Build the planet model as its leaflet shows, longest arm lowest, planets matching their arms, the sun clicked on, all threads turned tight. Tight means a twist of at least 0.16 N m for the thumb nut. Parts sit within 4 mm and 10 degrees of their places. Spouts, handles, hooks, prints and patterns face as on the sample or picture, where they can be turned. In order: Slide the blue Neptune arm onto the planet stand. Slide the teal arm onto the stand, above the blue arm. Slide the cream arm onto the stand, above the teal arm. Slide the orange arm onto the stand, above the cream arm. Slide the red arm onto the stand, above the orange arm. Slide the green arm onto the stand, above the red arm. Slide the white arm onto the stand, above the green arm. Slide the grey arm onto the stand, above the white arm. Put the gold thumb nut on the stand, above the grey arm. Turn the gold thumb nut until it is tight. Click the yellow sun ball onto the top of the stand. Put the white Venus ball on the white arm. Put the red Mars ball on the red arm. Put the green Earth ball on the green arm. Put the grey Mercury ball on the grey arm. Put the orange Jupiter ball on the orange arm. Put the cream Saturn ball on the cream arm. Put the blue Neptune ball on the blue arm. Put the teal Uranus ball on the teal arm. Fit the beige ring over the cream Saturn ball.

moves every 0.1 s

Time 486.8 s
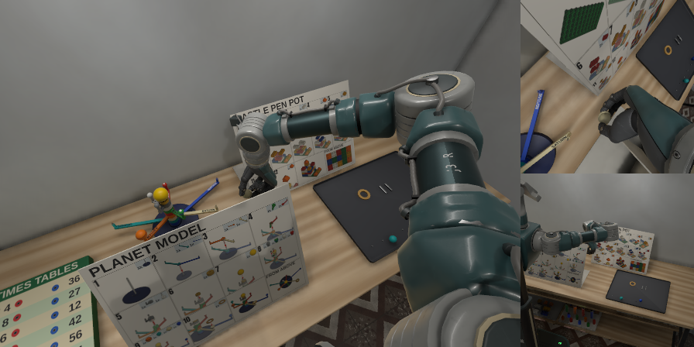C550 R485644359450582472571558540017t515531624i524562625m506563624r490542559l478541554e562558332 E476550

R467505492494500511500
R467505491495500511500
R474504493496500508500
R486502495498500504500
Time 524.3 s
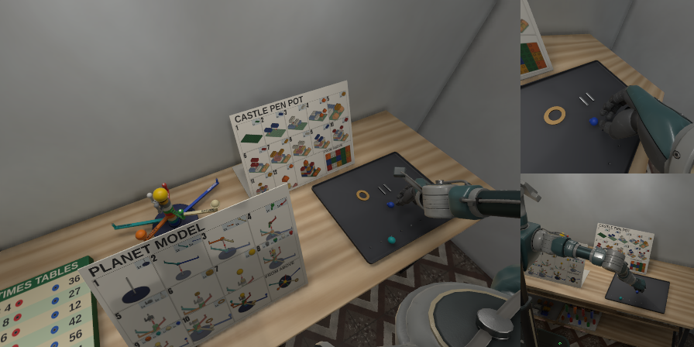C550 R605660363485597521568495574006t515536624i524557626m506557625r490540566l478539559e612552282 E476550

hold
R499500499500500500500
hold
Rt500499500i501502500m500500499
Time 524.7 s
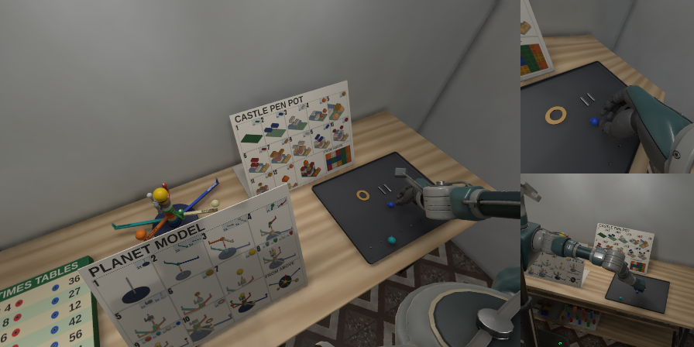C550 R605660363484596521567495574006t515536624i524557626m506557625r490540566l478539559e612552282 E476550

Rt499489502i500514503m499494494
Rt499474503i497529503m499484475
Rt500464501i494537500m500486460
Rt501468498m501495461
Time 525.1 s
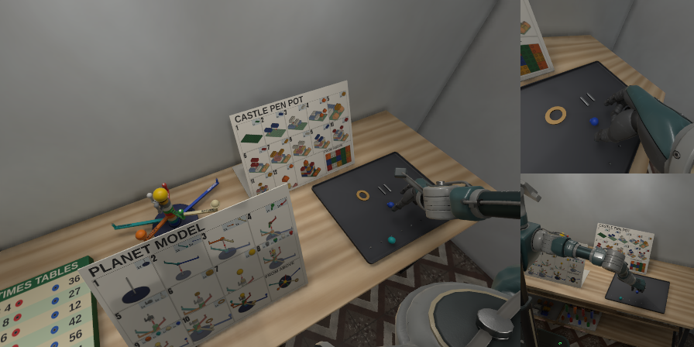C550 R605660363484596521567495574045t515506627i520592628m505541591r490540566l478539559e612552282 E476550

Rt501478496i495516496m501501477
Rt500486496i496511496
Rm500501496
Rt500496499
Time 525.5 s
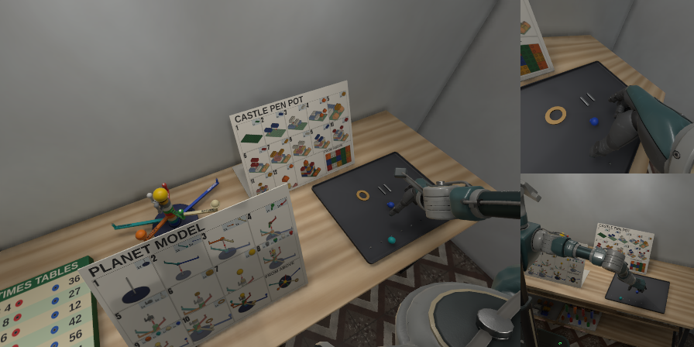C550 R605660363484596521567495574069t515488623i515601625m506543575r490540566l478539559e612552282 E476550

hold
hold
hold
R499500500t500503501i500498500
R499501500t500509501i500492500
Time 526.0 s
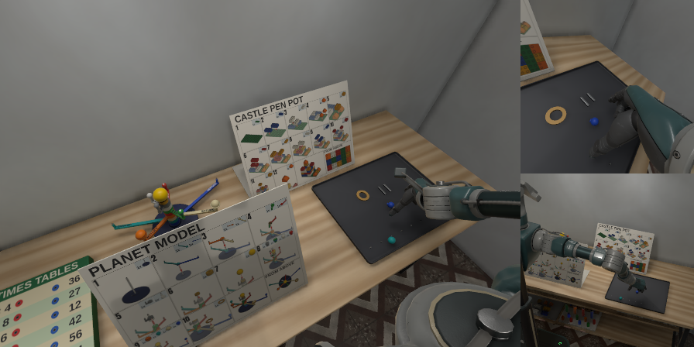C550 R605660363484596521567495574067t515489623i515598626m506544574r490540566l478539559e612552282 E476550

R499502500t500511501i500491500
R500503499t500511500i500493498
R499503499t500510497i500492490
R499503499t500511492i500488483
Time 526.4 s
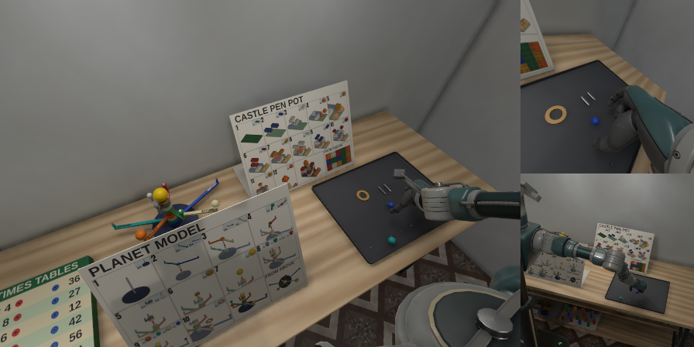C550 R605661363484596521567495574045t515504623i515585620m506544574r490540566l478539559e612553283 E476550

R499502500t501513483i501490484
R499502500t500510485i501491491
R499502500t500510491i501491498
R499502499t501510497i501495500
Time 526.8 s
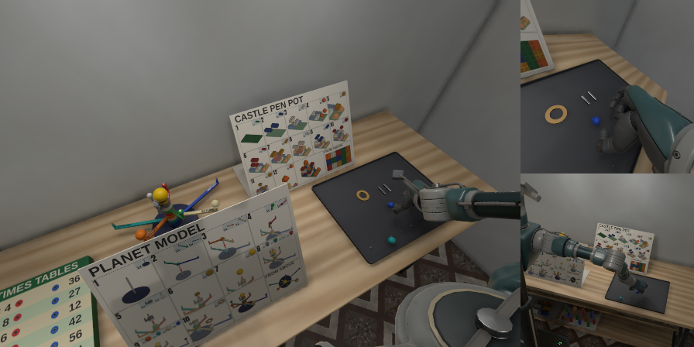C550 R605663364484597521567495574024t516519607i517572608m506544574r490540566l478539559e611554284 E476550

R499502499t501505499i501496500
R499502499i500498500
R499503499t500500499
R499503499t500501500
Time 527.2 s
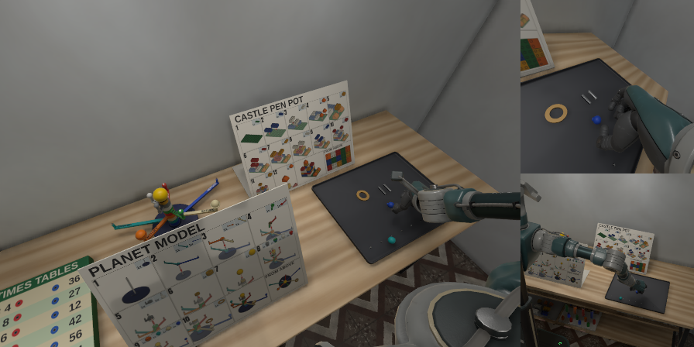C550 R605664364484596521567495574019t517523606i517569608m506544574r490540566l478539559e611554285 E476550

R499503500t499500500i500499500
R499502500t500502500i501497499m500500498r500500498l501500498
R499502500t500501500i500499500m500499500r500500499l501500500
R499502499t501502500i500501500m500500501
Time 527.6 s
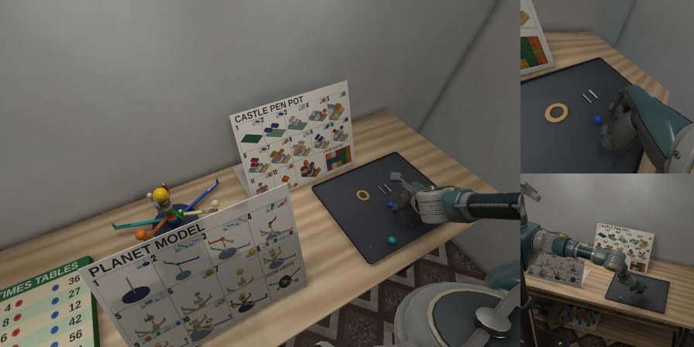C550 R604665364484596521567495574016t517524606i517568608m506543574r490540565l479539559e611555286 E476550

R499502499m500500501r500500501l500500501
R499502499
R499502500
R499502500
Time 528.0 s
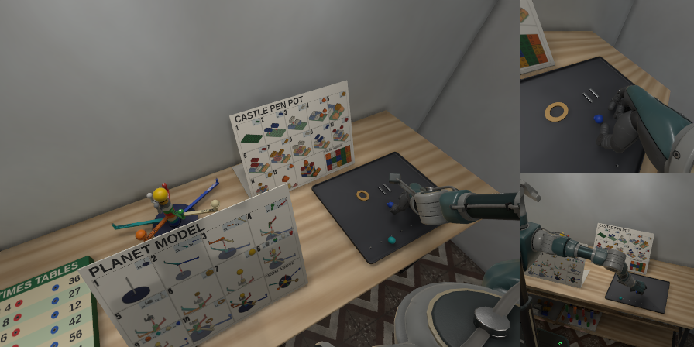C550 R604667364484596521567495574016t517525606i517569608m506544574r490540566l479539559e610556287 E476550

R499502500
R499502499
hold
R500500499
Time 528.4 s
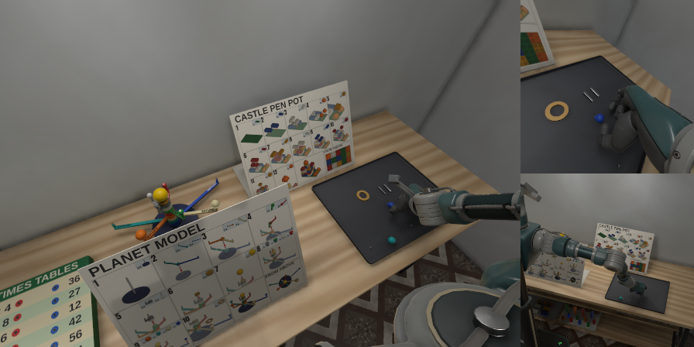C550 R604667364484596521567495574016t517525606i517569608m506544574r490540566l479539559e610556288 E476550

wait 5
R499499500
hold
hold
hold
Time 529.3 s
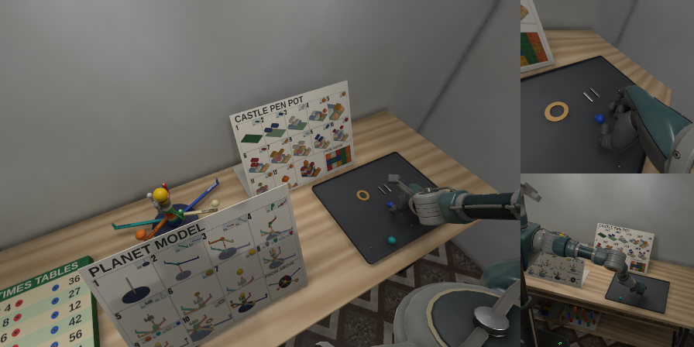C550 R604668364484596521567495574016t517525606i517569608m506544574r490540566l479539559e610556288 E476550

R498503501500501502500
R496508503499503505500
R496512503499503505500
R496512503
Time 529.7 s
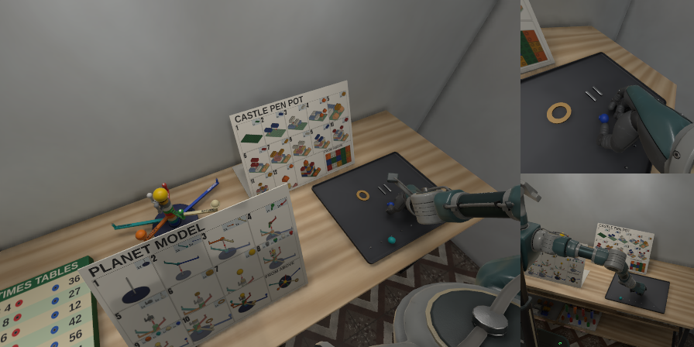C550 R603671366480596521570499572016t517525606i517569608m506544574r490540566l479539559e609558290 E476550

R497511501500501501500
R497508501
R498505500
hold
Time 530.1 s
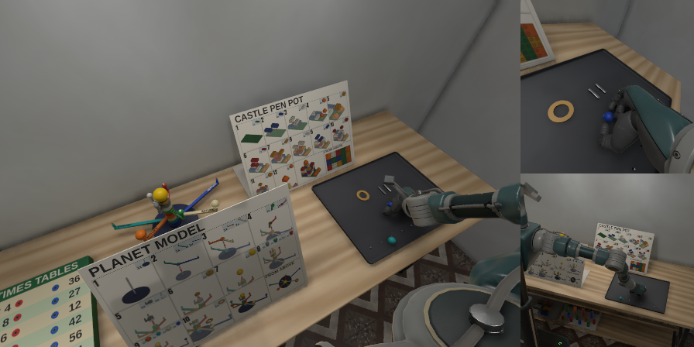C550 R602674366479596521570500571016t517525606i517569608m506544574r490540566l479539559e607560293 E476550

hold
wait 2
R500499499t500505500i500494500
Ri501490500
Ri501495500
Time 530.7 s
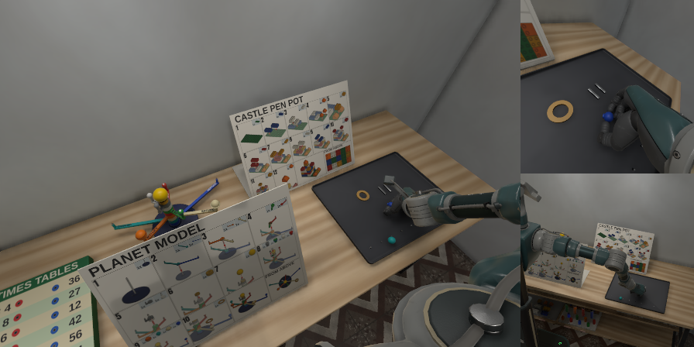C550 R602674366479596521570500571009t517529606i518563608m506544574r490540566l479539559e607560293 E476550

R500499498i501495500
Rt500497500i500499500
Rt500498499i500497498m500500498r500501498l500500499
Rt500499499m500500497r500500497l500500498
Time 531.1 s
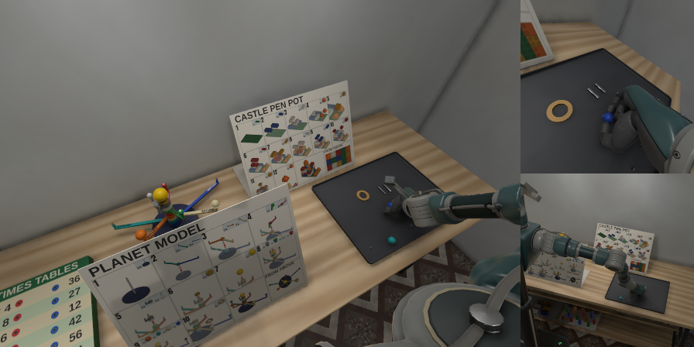C550 R603675366479596521570500571009t517528606i518560607m506544573r490540565l479539559e607560293 E476550

Rt500502499i500497499m500500497l500500497
Rm500500497r500500497
Rt500502500m500500497l500501498
hold
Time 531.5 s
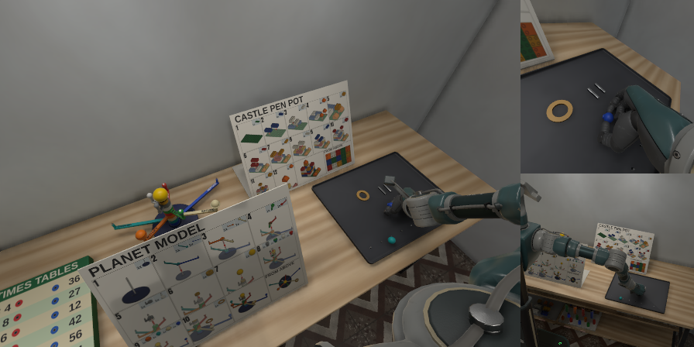C550 R603675366479596521570500571008t517529606i518560607m506544569r490540562l478540556e607560293 E476550

Ri500497499r499501499
hold
hold
R499497500495500495500
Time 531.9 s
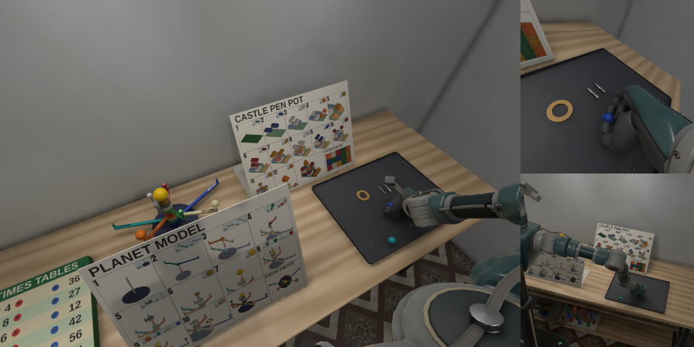C550 R603675366480596520570500571007t517529606i518559607m506544568r490541561l478540555e607560293 E476550

R499496500490500490500
R498496500486500487500e494500512
R499498499485500487500
R499497500486499487500
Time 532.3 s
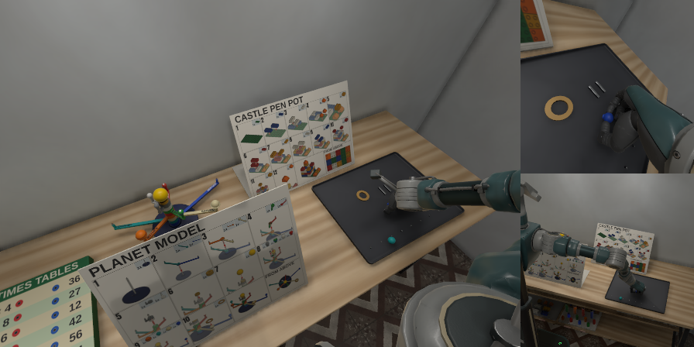C550 R603674366496600502570501571007t517529606i518559607m506544568r490541561l478540555e605560296 E476550

R500499498486499487500
R500498499486500487500
R499499499486500487500
R499498499486500486500
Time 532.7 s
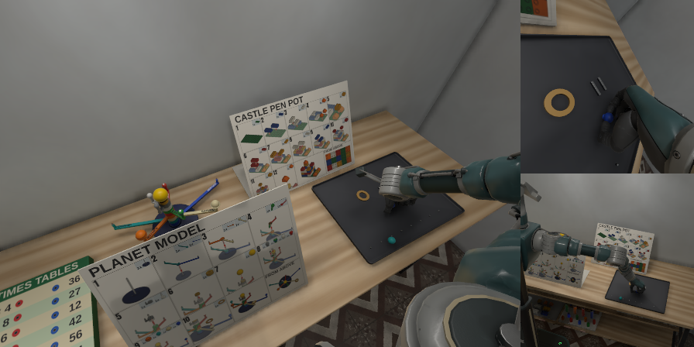C550 R604673365514598483570502571007t517529606i518559607m506544568r490541561l478540555e601562302 E476550

R499499499486500486500
R500499500486500487500
R500499500486500487500
R500499499487500487500
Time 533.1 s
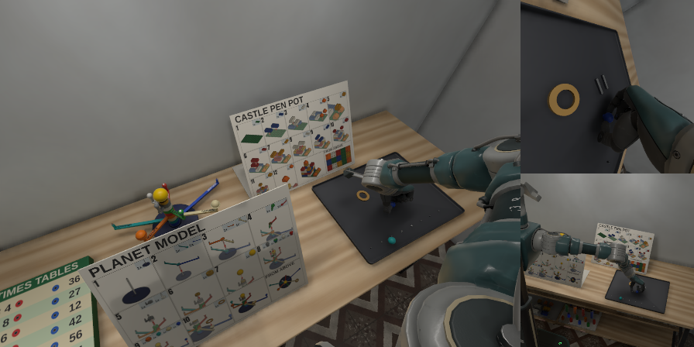C550 R605673364531589465571503570007t517529606i518559607m506544568r490541561l478540555e594566310 E476550

R499500499487500487500
R499500499486500487500
R499499500487500487500
R499499499492499491500
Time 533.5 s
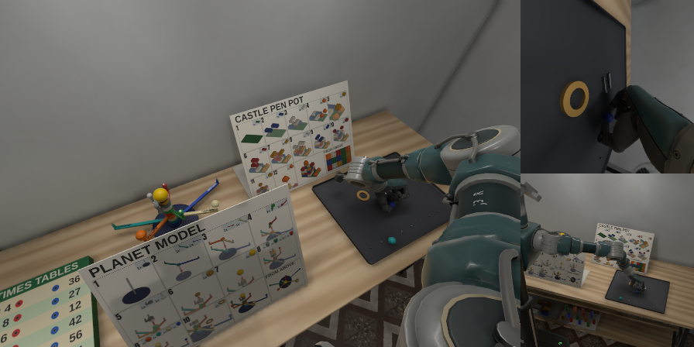C550 R605673364545574450572504570007t517529606i518559607m506544568r490541561l478540555e584571317 E476550

hold
hold
R500499499500500500500
hold
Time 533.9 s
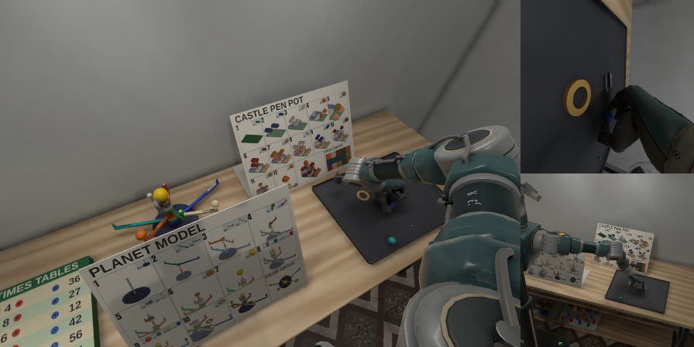C550 R605673364546573449571504570007t517529606i518559607m506544568r490541561l478540555e583572318 E476550

hold
hold
R499500498
R500501498
hold
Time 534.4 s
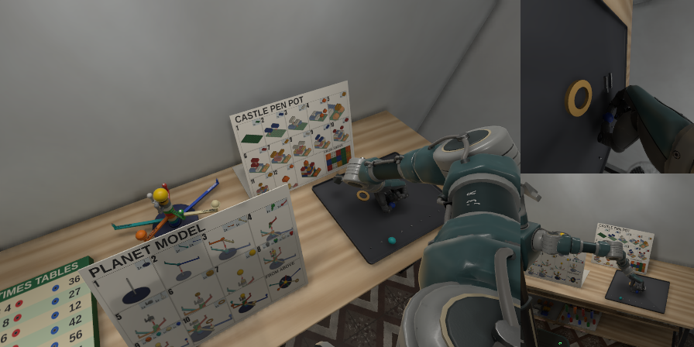C550 R605673364546573449571504570007t517529606i518559607m506544568r490541561l478540555e583572318 E476550

hold
R499499499
hold
R499499499
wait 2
Ri500499500
Rt499500500i500499500
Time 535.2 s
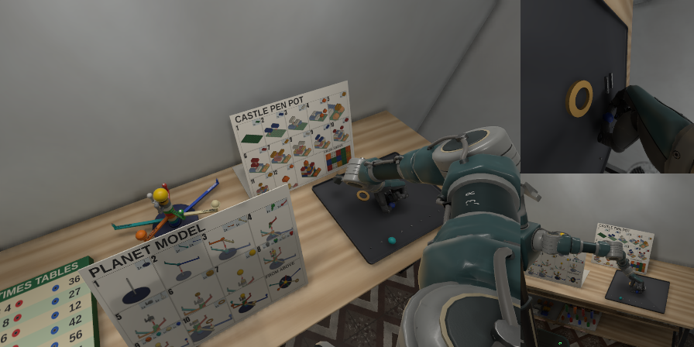C550 R605674364546573449571504570007t517529606i518559608m506544568r490541561l478540555e582573318 E476550

Rt500499500i500501500
Rt500498500i500502500
Rt500497500i500503499
Rt500497500i500503500
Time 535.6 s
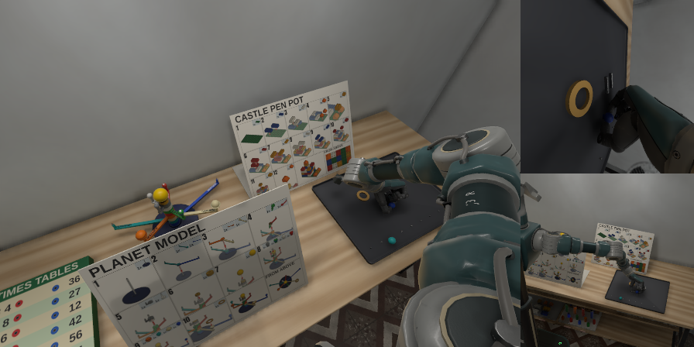C550 R605674364546573450571504570011t517527606i518562608m506544568r490541561l478540555e582573318 E476550

Rt500496500i499507500m500500502r500500502l500500501
R499500499t500499500m500500504r500499503l500500502
Rm500500504
Rm500500503r500500502l500500502
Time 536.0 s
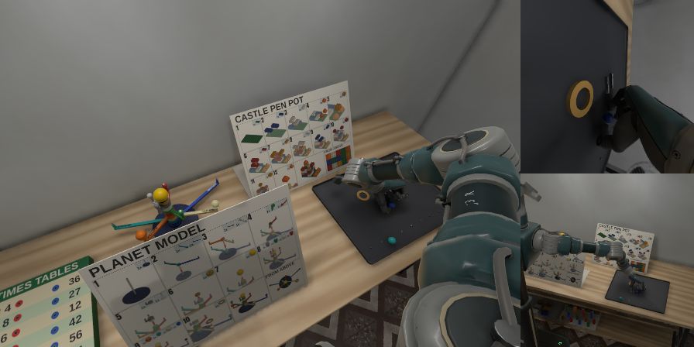C550 R605674364546573449571504570016t517525606i517568608m506543572r490540564l478540557e582573318 E476550

Ri500501500m500500502r500500502
hold
Rm500500501
Rl501499501
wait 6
R500496498505500505500
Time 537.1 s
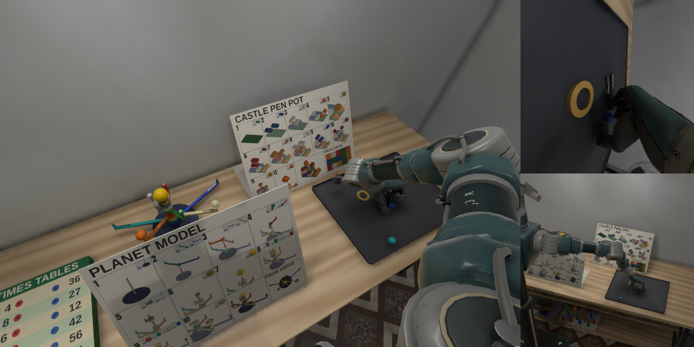C550 R605674364546573450571504570016t517525606i517569608m506543574r490540566l479539559e582573318 E476550

R500494497511501510500
R501494496514501512500
R500497497515500512500
R499499498515500513500
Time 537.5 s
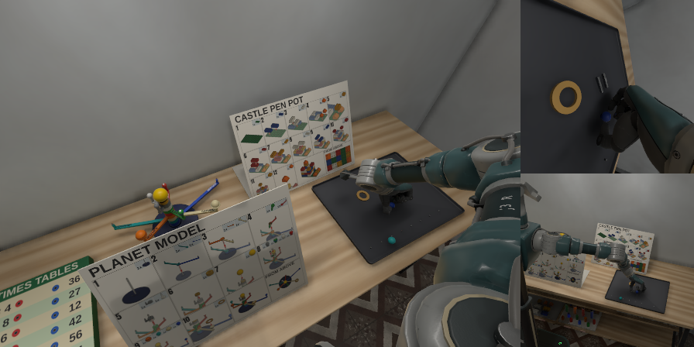C550 R604673364533588465571502570016t517525606i517569608m506543574r490540566l479539559e591567312 E476550

R499499498514501513500
R500500497514501513500
R501500497514500512500
R501500497514500512500
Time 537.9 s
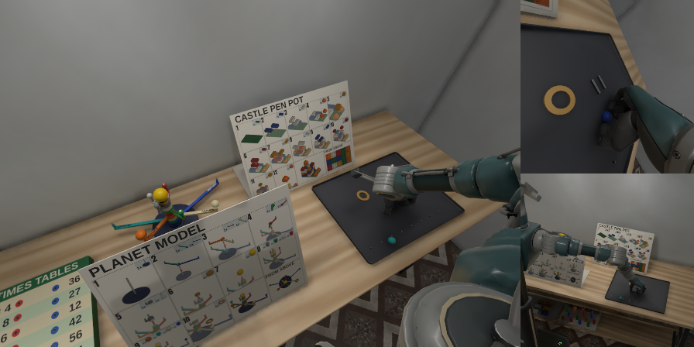C550 R604673364516597483571500570016t517525606i517569608m506543574r490540566l479539559e599564304 E476550

R500499498515500512500
R500500498515501513500
R500500498514501513500
R500500498514500512500
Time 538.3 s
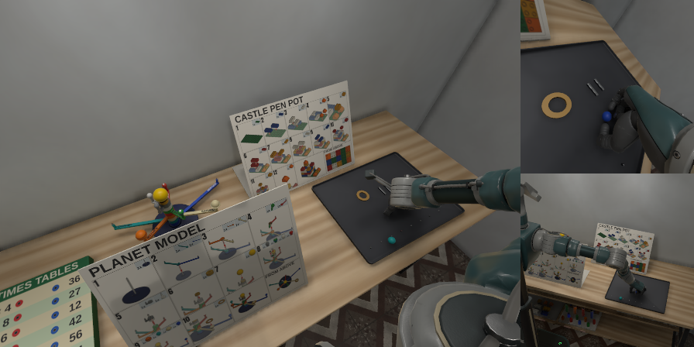C550 R603674365499600502572499570016t517525606i517569608m506543574r490540566l479539559e604561297 E476550

R500499498514500511500
R500499497509500508500
hold
hold
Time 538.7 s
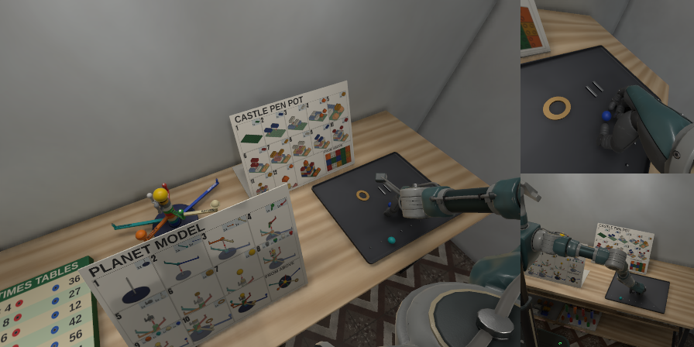C550 R603674365490599512572498570016t517525606i517569608m506543574r490540566l479539559e606560294 E476550

hold
R499500501
R498501502
R498501502
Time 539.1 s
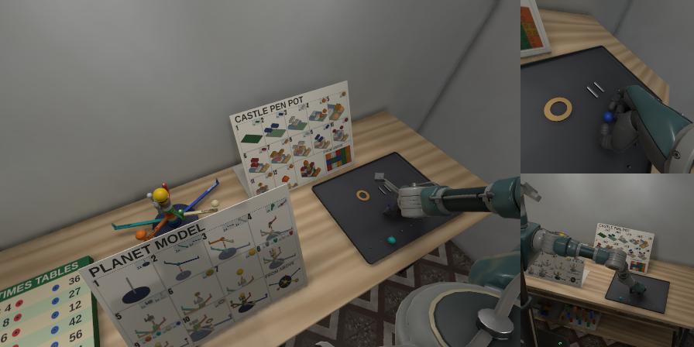C550 R603674366490599512572498570016t517525606i517569608m506543574r490540566l479539559e606561294 E476550

hold
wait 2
Rt500505500i500494500
R500500499i501490500
Ri501495500
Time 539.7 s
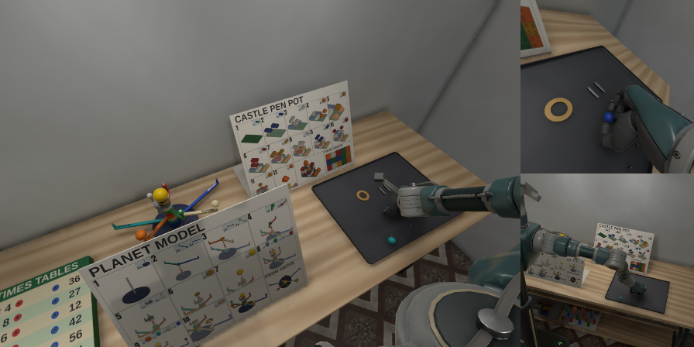C550 R603674366490599512572498570011t517528606i518564608m506543574r490540566l479539559e606561295 E476550

Ri501495500
hold
Rt500497500i500499500
Rt500500499i500499498m500500498r500500499l500500499
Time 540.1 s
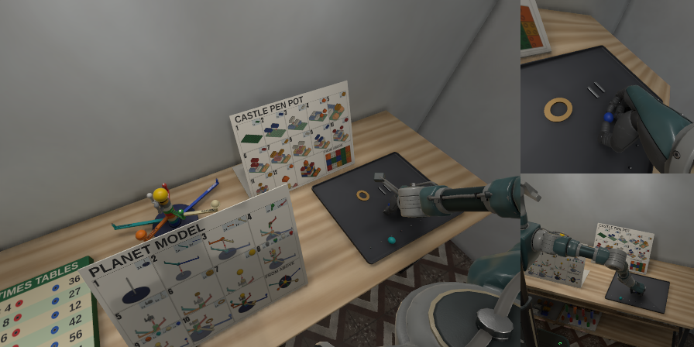C550 R603674366490599512572498570008t517529606i518561608m506543574r490540566l479539559e606561295 E476550

Rm500500497r500500497l500500497
Rt500503499i500497499m500500497
Rt501502500m500500497r500500497l501501498
Rm500500497r500501498l501501498
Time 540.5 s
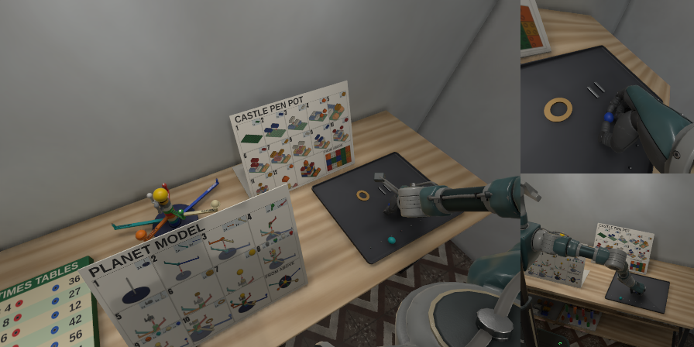C550 R603674366490599512572498570007t517530606i518560607m506543571r490540563l478540556e606561295 E476550

hold
Rr500501499
Rt499501499
hold
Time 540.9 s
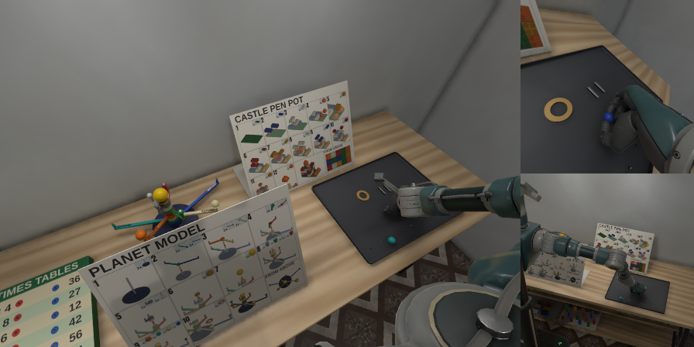C550 R603674366490599512572498570007t518530606i518560608m506543569r490541561l479540555e606561295 E476550

hold
hold
hold
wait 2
R497495498
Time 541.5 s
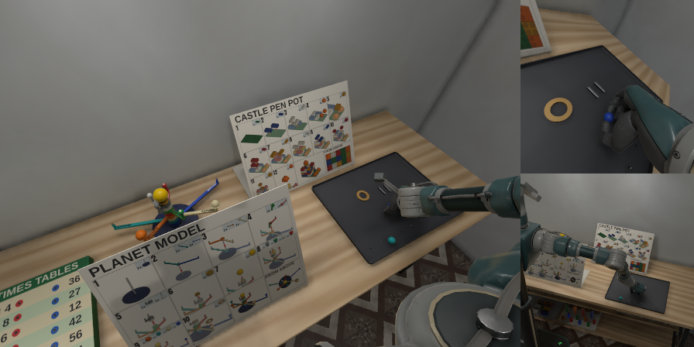C550 R603674366490599512572498570007t517530606i518560608m506543569r490541561l479540555e606561295 E476550

R495491498
R492489498498500501500
R489491498496500503500
R481492498492500506500
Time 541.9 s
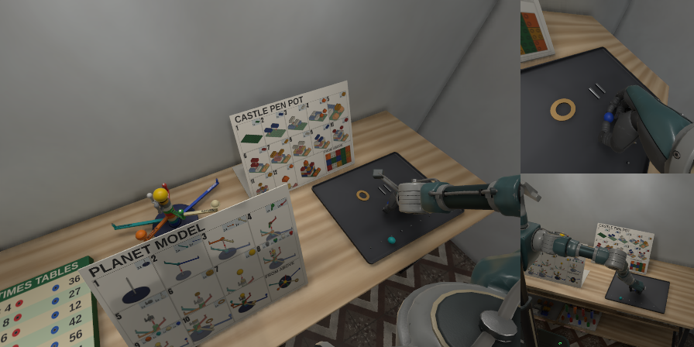C550 R600671366489599510572501570007t517530606i518560608m506543569r490541561l479540555e607559293 E476550

R474492498489500508500
R469492498487500510500
R468492496486500510500
R467492496486500511500
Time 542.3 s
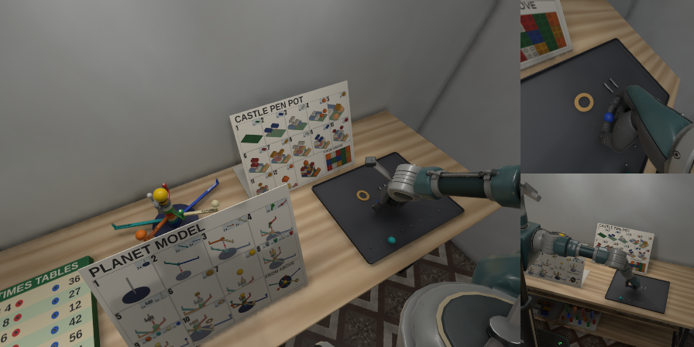C550 R589668364477597494570521568007t517530606i518560608m506543568r490541561l479540555e607559294 E476550

R467492496486500511500
R468493496486500510500
R471493496487500509500
R477494497490500507500
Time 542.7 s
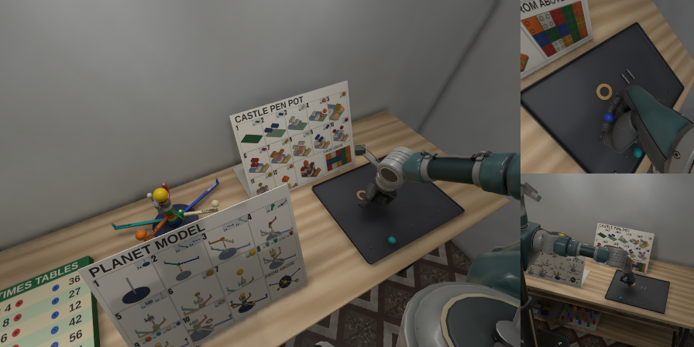C550 R576665363464590476566543562007t517530606i518560608m506543568r490541561l479540555e604560297 E476550

R485496497493500505500
R493497498
hold
R499499499
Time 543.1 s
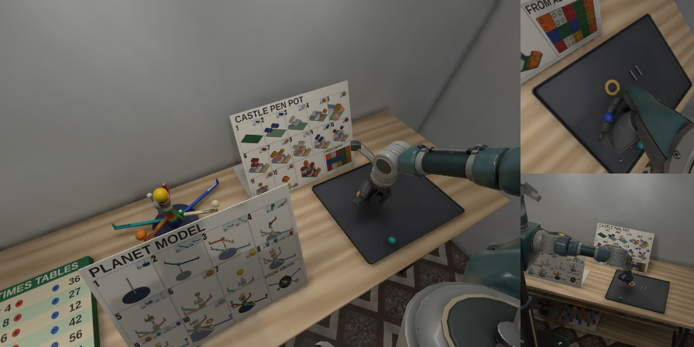C550 R572664362460587470564550559007t517530606i518560608m506543568r490541561l479540555e603560299 E476550

hold
hold
R491496498499500501500
R482492498498500503500e497497506
R469486499497500504500
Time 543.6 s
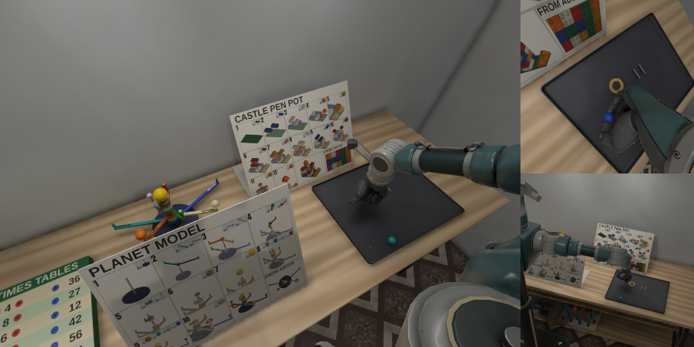C550 R567662362458585469562552558007t517530606i518560608m506543568r490541561l479540555e603560300 E476550

R460482499496501505500
R453480498495501506500
R452480498495501506500
R452479499496501506500
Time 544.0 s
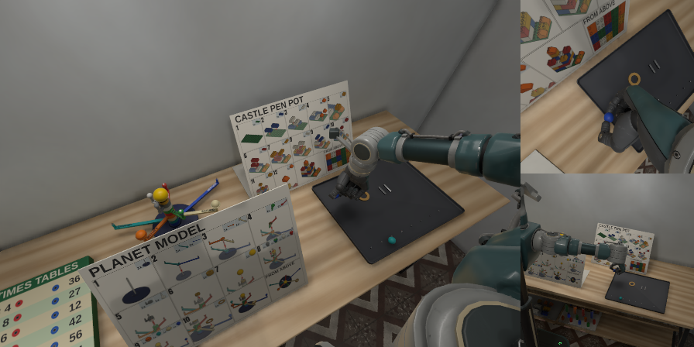C550 R549654361451580464559560554007t517530606i518560608m506543568r490541561l479540555e600559304 E476550

R451479498495501507500
R451479498495501507500
R451479499495501507500
R452480499495501506500e484499517
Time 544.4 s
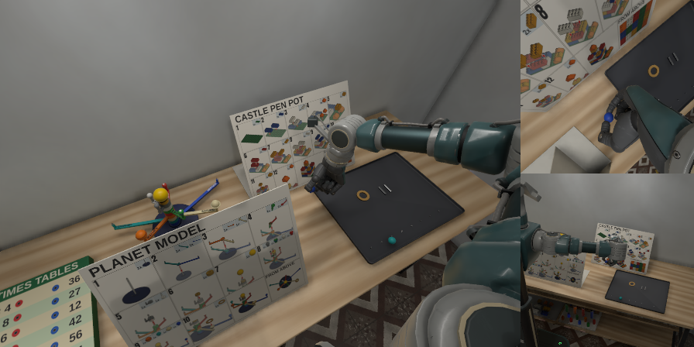C550 R530646361443572460554569548007t517530606i518560608m506543568r490541561l479540555e596560309 E476550

R452480499495501506500e482499518
R452480498495501506500e481499518
R453481498496501506500e481501517
R458485499497501505500e483500515
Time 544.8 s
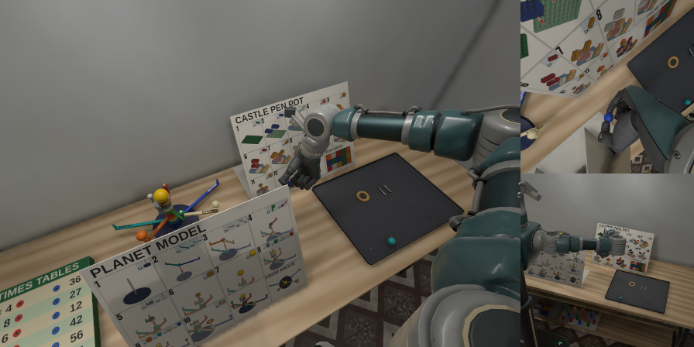C550 R511639361437565456548576543007t517530606i518560608m506543568r490541561l479540555e588560316 E476550

R465491499498501503500e483500514
R467495500501502499500
R464497500504502495500
R458500500507503492500
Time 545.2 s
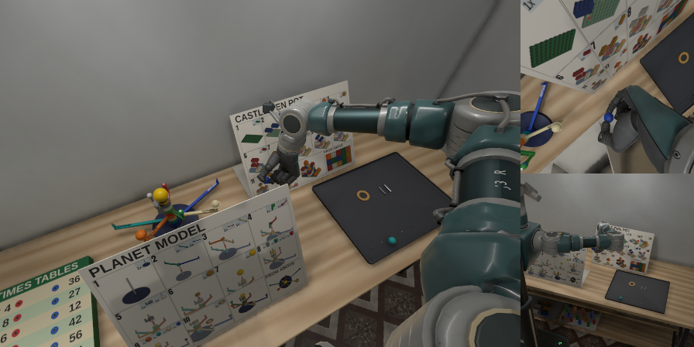C550 R497637361438567459551574544007t517530606i518560608m506543568r490541561l479540555e580559322 E476550

R454503501508504490500
R451505501509504489500
R451505501509504488500e446499523
R451504502509504488500e443496520
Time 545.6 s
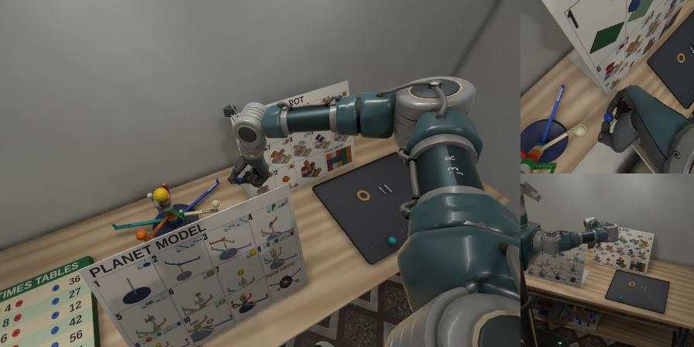C550 R478639362447580471564560548007t517530606i518560608m506543568r490541561l479540555e563559331 E476550

R452504502508504489500
R456506503508504489500
R462507505507503490500
R474507507506502491500
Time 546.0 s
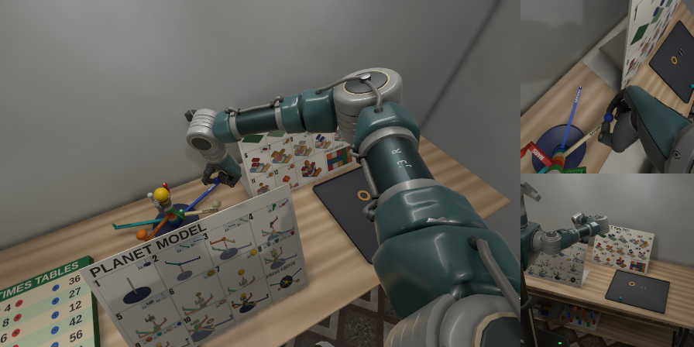C550 R462642365459589481574545550007t517530606i518560608m506543568r490541561l479540555e540559337 E476550

R484507508506500492500
R491510511508498491500
R494513514510496490500
R497515518512495489500e471504497
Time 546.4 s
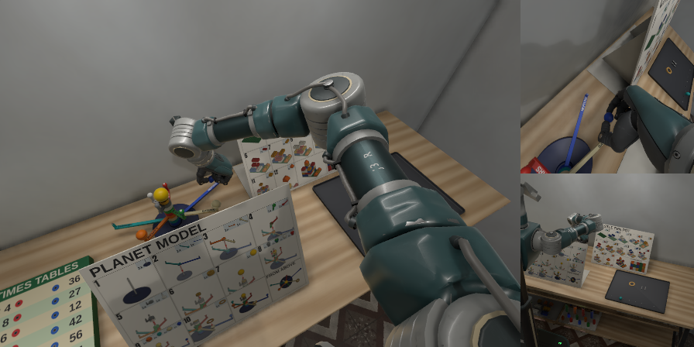C550 R459646370471595490577529556007t517530606i518560608m506543568r490541561l479540555e528561336 E476550

R499515520512495489500
R501516521512495490500
R502516518511496491500
R501510511507497494500
